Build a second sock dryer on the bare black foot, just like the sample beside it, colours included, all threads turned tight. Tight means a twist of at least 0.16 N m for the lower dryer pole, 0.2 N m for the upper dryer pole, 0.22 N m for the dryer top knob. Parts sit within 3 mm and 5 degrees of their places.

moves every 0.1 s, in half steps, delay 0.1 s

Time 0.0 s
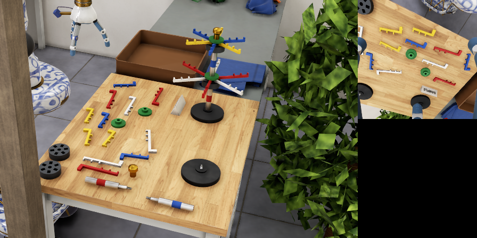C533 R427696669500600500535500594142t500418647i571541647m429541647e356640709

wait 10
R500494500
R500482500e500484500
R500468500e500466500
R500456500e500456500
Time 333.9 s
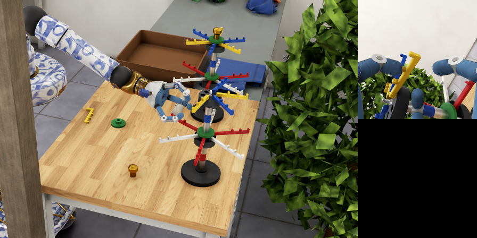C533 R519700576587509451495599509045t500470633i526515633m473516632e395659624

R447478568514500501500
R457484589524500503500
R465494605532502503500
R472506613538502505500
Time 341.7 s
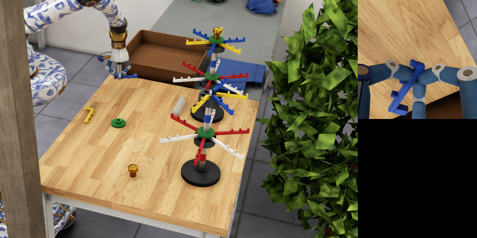C533 R453767738504600497486504599005t500485632i507506630m495506631e428654682

R537436412477506493500
R539438411477506495500
R540440409475504494500
R538442408475504494500m510490490
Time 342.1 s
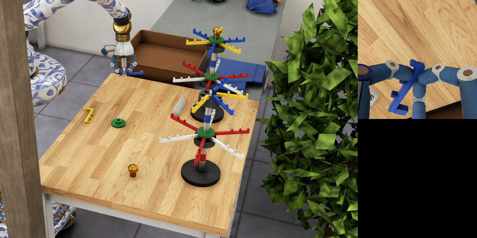C533 R461753719508598481490520598005t500485632i507506630m495506631e420644676

R537444410472504496500
R540444409472504496500e483486492
R542444407472506496500e488490491
R540444407472504496500
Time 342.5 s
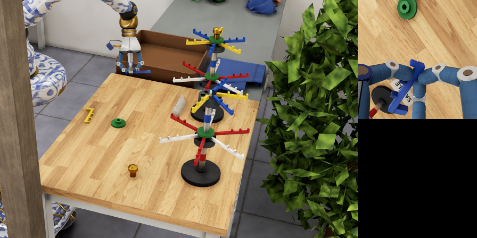C533 R470740698511592462494538592005t500485632i507506630m495506631e414639674

R540446409470504497500
R540446407470504497500
R542448407470504497500
R542448407470504497500
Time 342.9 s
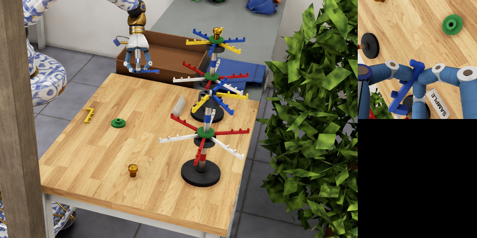C533 R478728677511582444498556583005t500485632i507506630m495506631e412637673

R542450409469502499500
R542450407467502499500
R543452405467504499500
R544452406467504501500e523526491
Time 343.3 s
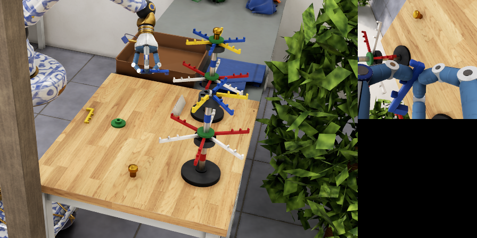C533 R487716656509568427501573568005t500485632i507506630m495506631e414639672

R544452406469504501500
R543454405469504501500
R543456405467502501500
R544456406467502501500
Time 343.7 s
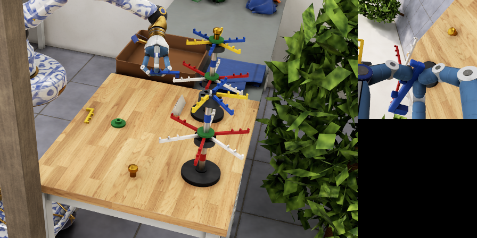C533 R496705634505550414502586550005t500485632i507506630m495506631e419644670

R545458404467504501500
R545462404467504503500
R547464404469504503500
R546470408469502503500
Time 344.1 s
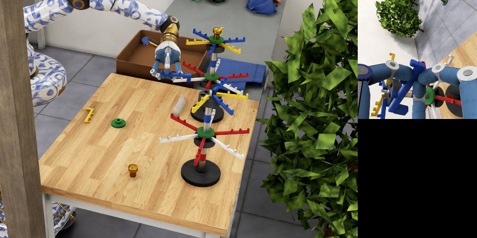C533 R504695612500529404502596529005t500485632i507506630m495506631e426655669

R536486424473502502500m509489490
R527500447479500501500
R517502473
R508502494
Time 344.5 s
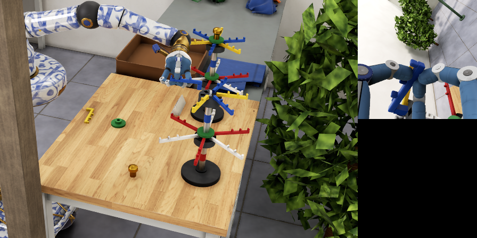C533 R511691595496511401501599511005t500485632i507506630m495506631e434670667

hold
hold
hold
hold
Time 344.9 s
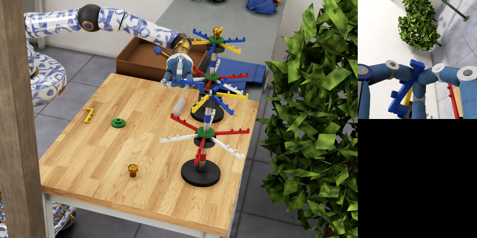C533 R512691595497509400501600509005t500485632i507506630m495506631e434672667

R505506495506496499500
R510510492511492498500
R508510494509492498500
R500506498
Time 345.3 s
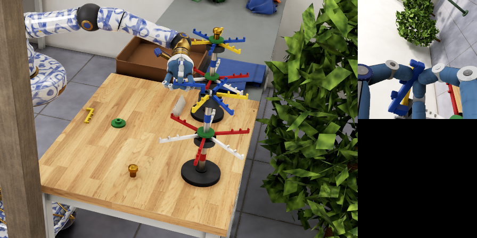C533 R514692594501514401501599514005t500485632i507506630m495506631e433671666

R500506500
R500506500
R500508500
R500510500
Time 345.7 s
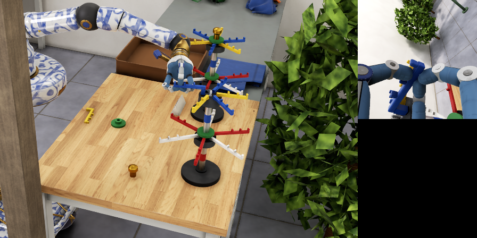C533 R514694594502515401501599515005t500485632i507506630m495506631e433670665

hold
hold
hold
hold
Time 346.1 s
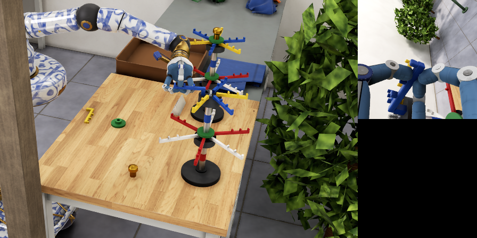C533 R514695594502515401501599515005t500485632i507506630m495506631e433670665

R500508500498502500500
R498518501495502497500
R500522502
R500518498498498501500
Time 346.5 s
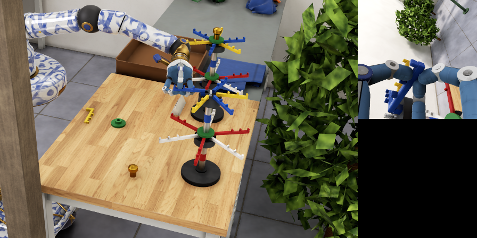C533 R514698594502512401502599512005t500485632i507506630m495506631e434672665

R500510482500482502500
R500502465500464500500
R501498453501448496500
R510500447501438496500
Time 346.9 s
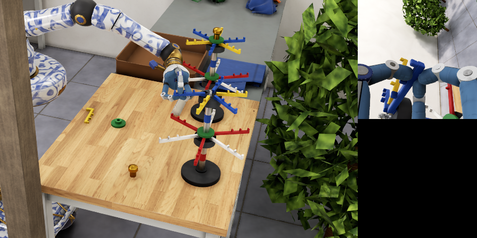C533 R515699589520511403500599511005t500485632i507506630m495506631e429664662

R517502446502432499500t500512492m509488490
R525502446502430499500
R531502454503430497500
R536506461505432497500e437520399
